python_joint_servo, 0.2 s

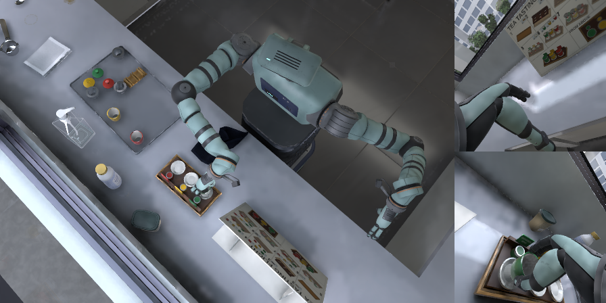R joints 109 29 -82 88 99 -110 139, 569 26 79, 0 1 -100, 94 -34 -1, 42, tips 13 13 104, 18 67 105, 3 69 105. L joints -35 57 80 124 118 -109 48, 253 563 144, 0 -1 -100, -94 -34 0, 81, tips 13 10 103, 18 -89 104, 3 -89 105. Torso joints 170. Base. Camera 781 306 1479, -26 -22 -94, -68 73 2
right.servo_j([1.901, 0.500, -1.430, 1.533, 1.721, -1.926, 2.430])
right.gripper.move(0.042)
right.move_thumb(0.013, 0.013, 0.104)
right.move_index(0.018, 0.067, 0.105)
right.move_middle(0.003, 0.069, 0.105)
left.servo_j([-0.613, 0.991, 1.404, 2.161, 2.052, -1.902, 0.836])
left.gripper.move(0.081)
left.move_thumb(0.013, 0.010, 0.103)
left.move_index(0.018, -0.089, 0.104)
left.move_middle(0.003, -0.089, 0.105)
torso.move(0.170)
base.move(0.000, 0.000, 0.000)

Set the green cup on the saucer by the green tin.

right.servo_j([1.900, 0.486, -1.437, 1.518, 1.716, -1.927, 2.427])
right.gripper.move(0.028)
right.move_thumb(0.013, 0.023, 0.103)
right.move_index(0.018, 0.061, 0.104)
right.move_middle(0.003, 0.063, 0.104)
